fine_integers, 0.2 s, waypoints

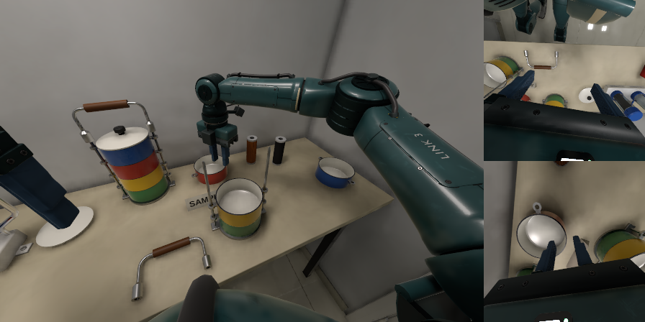R 527 -31 93, 0 -1 -100, -71 -71 1, 34. L 242 198 263, 0 0 -100, 0 100 0, 110. Base. Camera 114 -17 401, 77 -16 -61, -20 -98 0
52705,-3129,9280,28915,-11991,5,3375,24169,19786,26303,-2,31410,1,11000,0,0,0

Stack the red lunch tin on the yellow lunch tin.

53399,-3055,8161,29067,-11665,121,3375,24138,19771,26315,1,31415,-8,11000,-6,6,0
